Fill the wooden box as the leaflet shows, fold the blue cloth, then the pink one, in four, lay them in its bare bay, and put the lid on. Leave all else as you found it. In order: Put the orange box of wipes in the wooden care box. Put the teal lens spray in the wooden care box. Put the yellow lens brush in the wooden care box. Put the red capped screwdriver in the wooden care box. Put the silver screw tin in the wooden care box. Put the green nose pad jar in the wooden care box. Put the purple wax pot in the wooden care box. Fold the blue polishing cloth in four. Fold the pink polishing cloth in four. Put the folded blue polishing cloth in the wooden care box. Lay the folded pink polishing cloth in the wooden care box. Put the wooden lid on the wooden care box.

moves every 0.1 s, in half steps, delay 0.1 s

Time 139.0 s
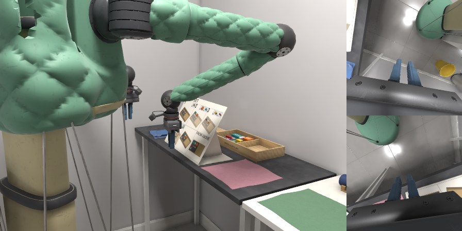C513 R501610585500600500475500597016e596493534 L447585623500600500419500441017e342496682

B508499482
B514498469
L506498499 B519497459
B524495449
B527494442
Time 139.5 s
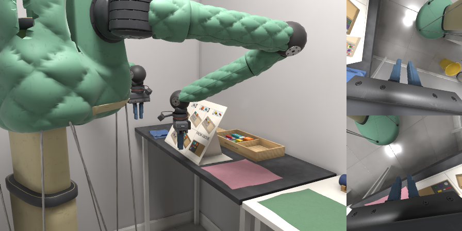C513 R516610579501600500487500599016e605493516 L467585624500600500412500452017e371496695

B530494435
B530494433
B530494432
B528495438
B527495441
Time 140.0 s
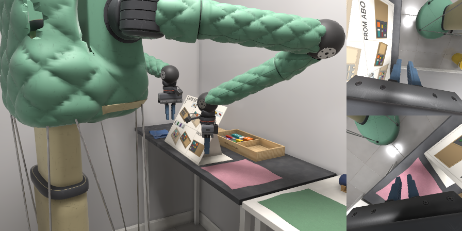C513 R544610563500600500511500599016e615493480 L507585617500600500403500474017e429496710

B522496451
B518497460
B513498472
B507498485
hold
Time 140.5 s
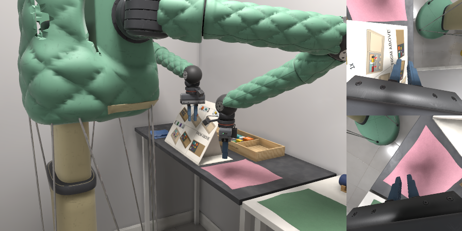C513 R557610551500600500524500597016e617493461 L527585610500600500401500486017e461496712

hold
hold
hold
hold
hold
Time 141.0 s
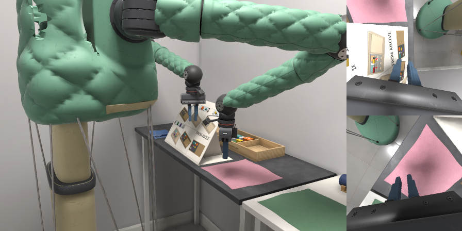C513 R556610551501600500524500597016e617493460 L527585610500600500401500487017e462496712

hold
hold
hold
R506494502500496500520 L501492491500504500520
R516492508500492500500 L508486481500512500500
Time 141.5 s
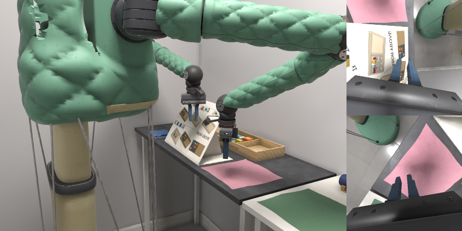C513 R557610551500600500523500597016e617492461 L527585610500600500401500488017e462496712

R531488518500486500500 L516480465500524500500
R547486526500480500500 L526480450500534500500
R567486537500472500500 L534488434500544500500
R575490542500468500500 L536500428500548500500
R578496545501466498500e501490520 L537516426500552500500e603508453
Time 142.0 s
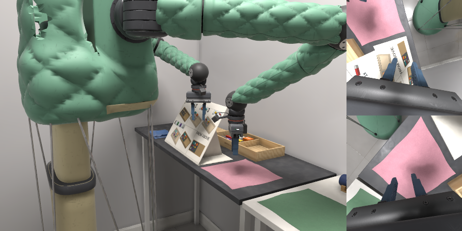C513 R571608560500600499502501600036e618484465 L534582596500600500402500520037e481496705

R577504546503466499500e501514510 L534528427501552498500e601508449
R577514543500466500500e501516517 L535542425501554498500
R575518542500466500500e500512536 L534552427500552500500
R564520540501470498500e501508539 L536562428500552500500
R553522533501476498500e500514533 L535568429498552499500
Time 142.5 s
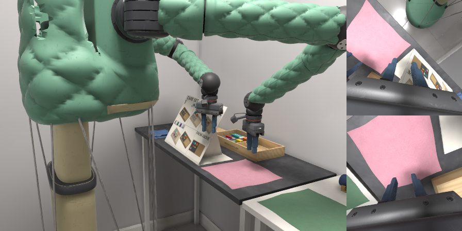C513 R591612572500600500472500596036e618486471 L544595577500600500423499564037e507501690

R534516520501482498500e498516528 L535570429498552499500
R518510512501490498500e500508519 L532568433500550500500
R508502506e499508516 L527558441501544498500
R502498501500498500500 L521548449499538497500
L514532468498526499500
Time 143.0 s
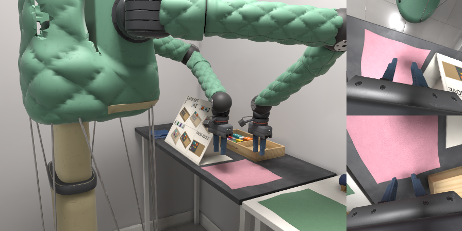C513 R597615575500600500463500593036e618486474 L553612561500600501457499590037e524508673

L508520481498514499500
L503506492500506500500
hold
hold
L497498501
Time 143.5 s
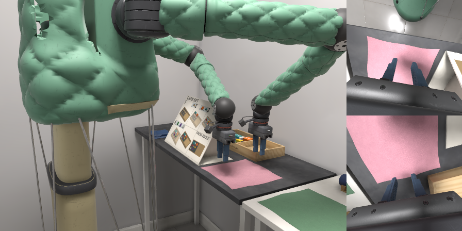C513 R597615575500600500463500593036e618486474 L554615558500600500463500593037e527509669

hold
hold
R494498501 L496498502
R493498503 L495498504
hold
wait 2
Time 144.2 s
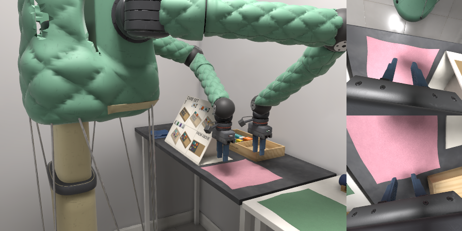C513 R597615575500600500463500593036e618486474 L554615559500600500463500593037e526509670

R497510501 L498510499
R497526501 L498526499498498499500
R499550502500496500500 L498552496498496499500
R498564503 L499568494498496499500
R498564503500496500500 L498566496500496500500
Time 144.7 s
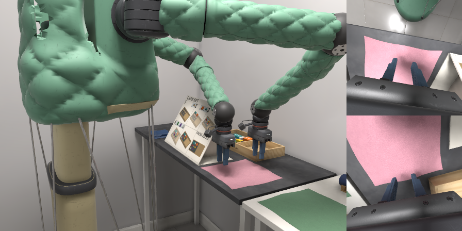C513 R597623575500600500461500592036e617493477 L554623558500600500462500592037e525517668

R497552501e493538524 L498552499
R498534499 L498536499
R496518499 L496520499
R497506501 L497506501
hold
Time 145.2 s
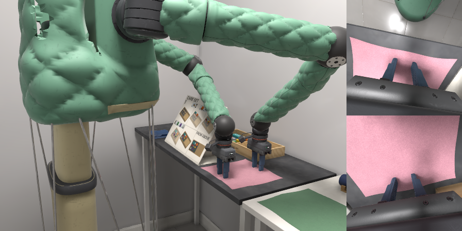C513 R597633576500600500461500592036e616498479 L555633557500600500460500592037e525522666

hold
R497504501
R497504501500500500490 L497504501498500499490
R497504501500500500490 L497504501498500499490
R497504501500500500490 L497504501500500500490
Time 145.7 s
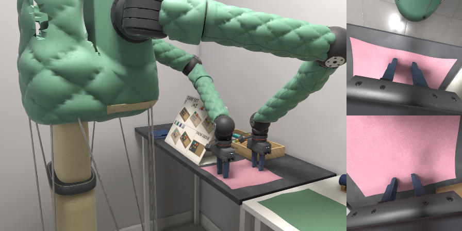C513 R597633576500600500460500592035e616498480 L555633557500600500460501592037e525522666

hold
hold
hold
hold
R498504499500500500503
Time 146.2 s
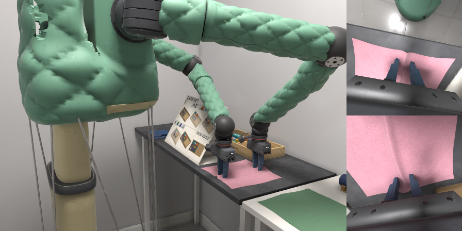C513 R597633576500600500460500592026e616498480 L555633557500600500460500592027e525522666

R498504499500500500490 L496504502500500500490
R498504499500500500490 L497504501500500500490
L497504501498500499490
L497504501498500499503
R497504498500500500491 L496504502500500500493
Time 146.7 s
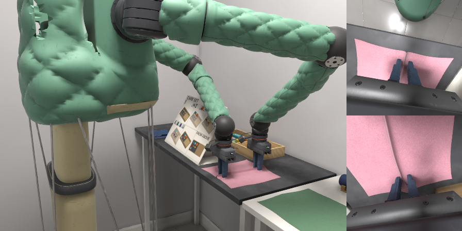C513 R597633576500600500460500592018e616498480 L555633557500600499460501592017e525522666

R497504498500500500491
R497504498500500500497 L497504501500500500490
hold
R497504501500500500496 L497504501500500500497
R498502499
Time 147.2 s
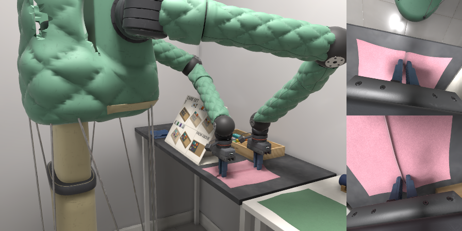C513 R597633576500600500460500592011e616498480 L555633557500600500460500592005e525522666

R497502498500500500496 L497502501500500500504
R497500501 L496500502
R497500501
R496500499500500500495 L497500501500500500495
hold
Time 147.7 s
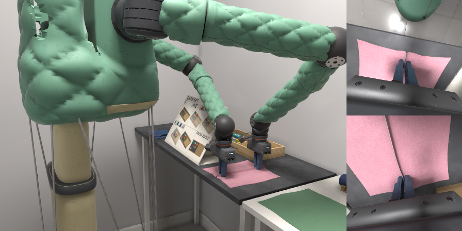C513 R597633576500600500460500592005e616498479 L555633557500600500460500592007e525522666

R498498499 L497498501
hold
R497498501
hold
hold
R497494501 L497494501
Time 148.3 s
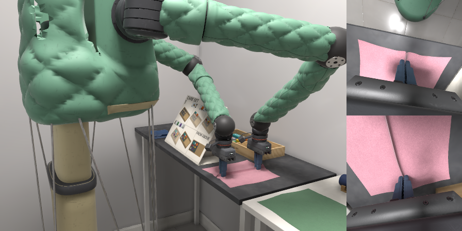C513 R597633576500600500460500592002e616498479 L555633557500600500460500592002e525522666

R497492501 L497492501
R497488501 L497488501
R497484501 L496484499
R497480501 L496480499
R496476499 L497478501
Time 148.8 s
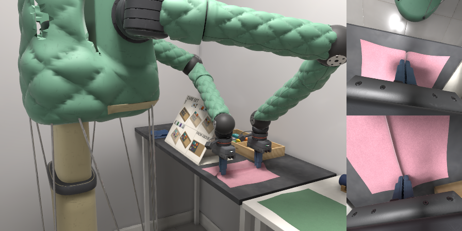C513 R597630576500600500460500592002e617497478 L555630557500600500460500592002e525520666

R496474499 L497476501
R497476501 L497476501
R497484501 L497484501
hold
hold
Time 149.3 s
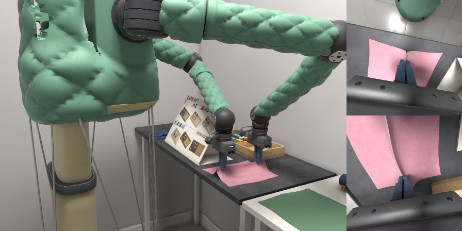C513 R597626576500600500460500592002e617494477 L555626557500600500460500592002e525518667

hold
R496490507 L493490507
R491478518 L488480518
R483460532503500499500e501488524 L482462534503500499500
R477448545504500501500e501482532 L477450545
R475440553503500502500 L475442553503500502500
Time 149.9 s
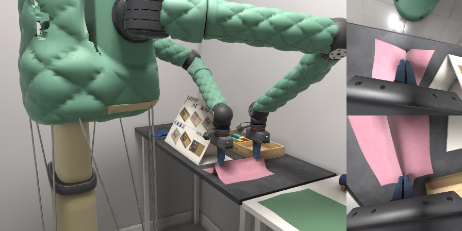C513 R594619582500600502460498592002e617490481 L552619564500600501460499592002e522512674

R474440554503500502500 L474440554505500503500e476444544
R474436554503500502500 L473436556505500503500e473438544
R474436554503500502500 L474438554505500503500
R475438553503500502500 L476440551
R477440549504500501500 L477442549503500502500
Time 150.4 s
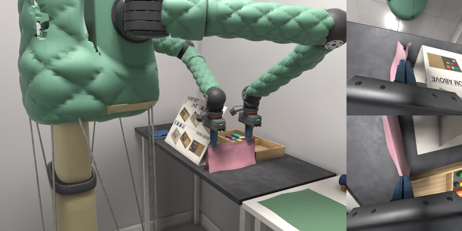C513 R588603596498600505461495592002e617484488 L546603578498600504460495592002e514497685

R480454537506500502500 L480456537505500503500
R488470521506500502500e499498509 L488474518508500503500
R502494494509500504500e501512484 L500496493511500505500
R512512472514500507500 L512514472514500507500
R519528453521500509500 L519528453519500508500
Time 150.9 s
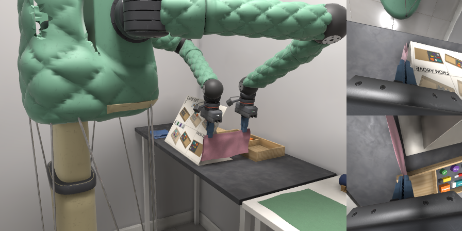C513 R587598600495599512461487591002e618483485 L544599582494599512461487591002e516493684

R521534447522500510500 L521532447522500510500
R519538446522500510500e497546414 L519536446523500508500
R518536452523500508500e492546421 L518536452523500508500
R516534458522500507500e490546428 L516534458521500509500
R514536461521500509500e488546432 L514536461519500508500
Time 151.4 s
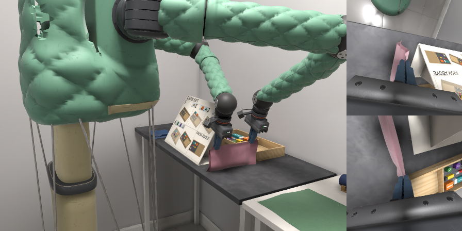C513 R593608587486594531463466586002e617493461 L550609568486594531463466586002e536500661

R513538463521500509500e486544438 L513538463519500508500
R513536463521500509500 L513536463519500508500
R515538462519500508500 L514536461519500508500
R514536464519502508500 L513536463519500508500
R514538461519502508500 L515536462519500508500
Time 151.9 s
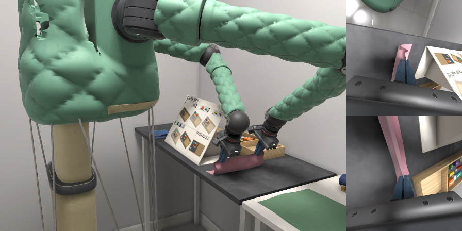C513 R597619576479586547466448579002e612503444 L554619558479585547466448578002e547510639

R513536463520500506500 L513534463519500508500
R513534463522500507500 L513534463519502508500
R511532464519500508500 L511532464519502508500
R509524472514500507500 L510524473514500504500
R505516482509500504500 L505516482508500503500
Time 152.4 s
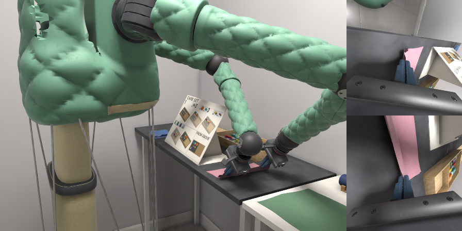C513 R601628567473575561470434569002e604517429 L558628549473575561470434569002e552519619

L500506493504500501500
R499500502 Le504502483
L498498503500500500500
L497498501
R496496499500502500514 L497498498500500500514
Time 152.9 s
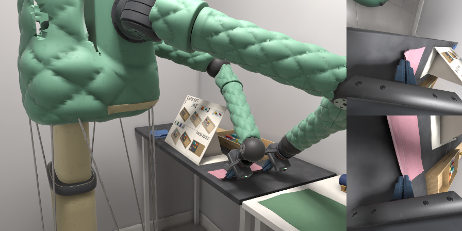C513 R601630566473573562471432567002e602519427 L559629548473574562471432567002e552519617

hold
R497496501
hold
hold
hold
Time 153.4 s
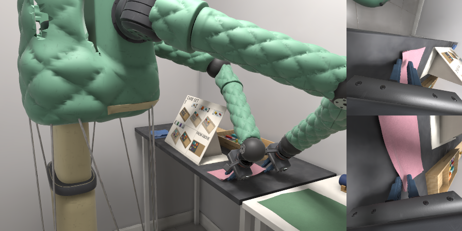C513 R601629566473573562472432568016e602519427 L559629547473573562471432567016e552519616

hold
hold
R500488493e499500497 L502488494
R503476485e498494489 L504476486
R507458478e495486475 L508458477
R506446473e494480470 L507444476
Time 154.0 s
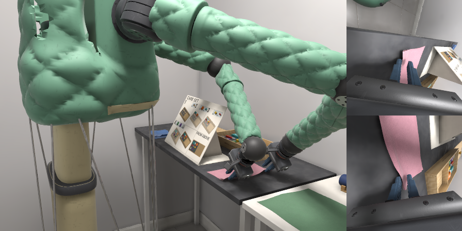C513 R602627564473573562472432568016e602516423 L560626545473573562471432567016e554517615

R499442480496504502500e502468479 L499442494497500498500
R483446493489510505528 L487448523491500496500
R466452504482520509500 L473454552484500495500
R455456503474528514500 L464460569481500492500
R450460500471534515500 L463464574481500492500e468464603
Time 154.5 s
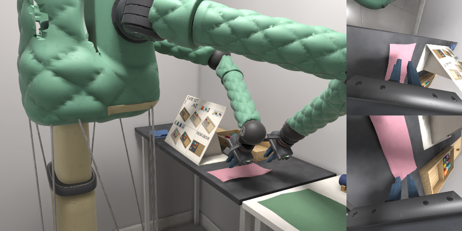C513 R599613560476577558483437576035e606501423 L557613550476579556469439573016e551507631

R447462496471536515500e509476511 L464468565481500492500e464466594
R445466492471536515500e495516497 L466470559483498493500e460472589
R439468491468542515500e487546491 L464466565481498492500e448468605
R432468494467550514500e488556499 L459462576478500490500
R426474496463556512500e498546521 L454460587476500489500
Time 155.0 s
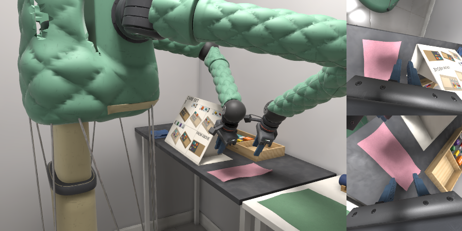C513 R585604559483589543520461590044e605504421 L548605568482590541464456582016e538497660

R423480500465556510500e509530544 L454458592475500491500
R421488500467558507500e512528554 L454458592475500491500
R417498498466560504500e513536564 L453458589476500489500
R420504495468560501500e510544569 L454456585476500489500
R423512493472558498500e507546569 L458456582475500491500e353454602
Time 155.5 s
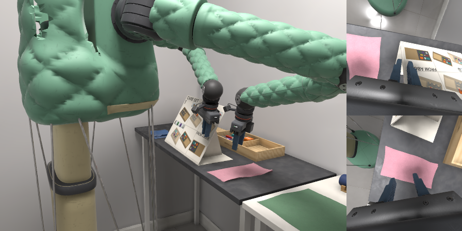C513 R565601558494598520567489574044e607513434 L537594592492598519461479590016e506486693

R427516490476554496500 L458458578477500492500e351450591
R441516492480544494500 L462464568479500491500e364458568
R457512496486532496500 L472472553486500493500
R471508497491520496500 L481480536489500495500
R487502498494510498500 L492488516
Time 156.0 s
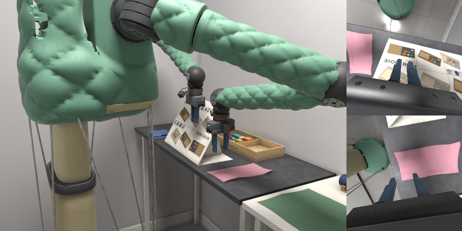C513 R550605557502600503591497542044e607524448 L528585610500600501461499592016e473477710

hold
R499500494 L499498497
hold
hold
hold
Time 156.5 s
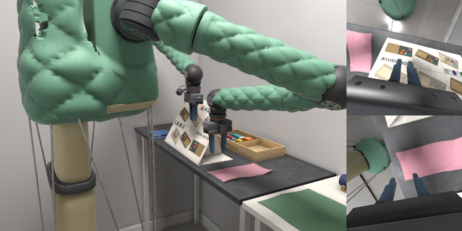C513 R549606557503600501592497540044e607525449 L527584611500600500461501592016e471477711

hold
L498498496
R499498497
L501498496
hold
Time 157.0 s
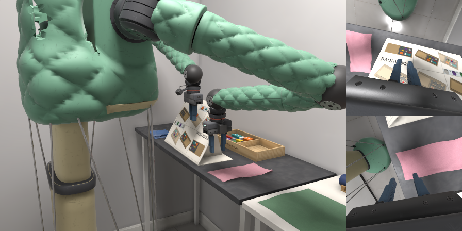C513 R549606557503600501592497540044e607525449 L527584611500600500461501592016e471477711

hold
R498510496
R499526497
R501550496503502499500
R502568497
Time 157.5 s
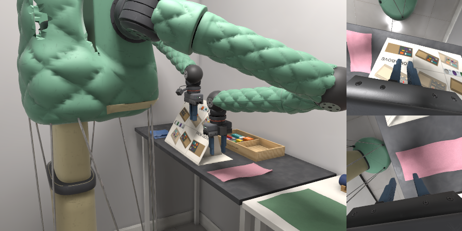C513 R549610557503600501592497540044e605528448 L527584611500600500461500592016e471477711

R503584495e486534503
R502584497
R501568498
R499552497
R499532497
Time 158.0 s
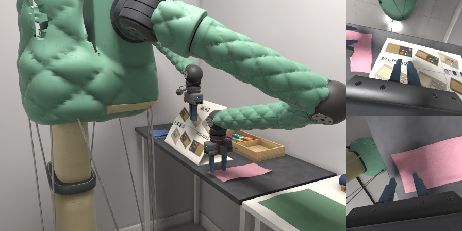C513 R550630556503600501592497539044e602536449 L527584611500600500461500592016e471477711

R499520497
R498506499
hold
hold
R503502499500500500492
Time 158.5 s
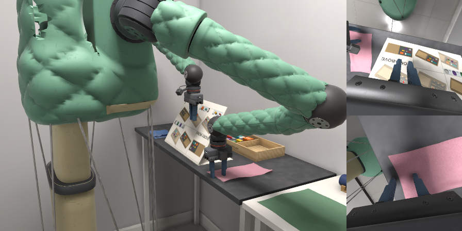C513 R550633556503600501592497539043e601537449 L527585611500600500461500592016e471477711

R504502501500500500485
R508502503
R506502502503500499490
R509502501503500499490
R509502501500500500491
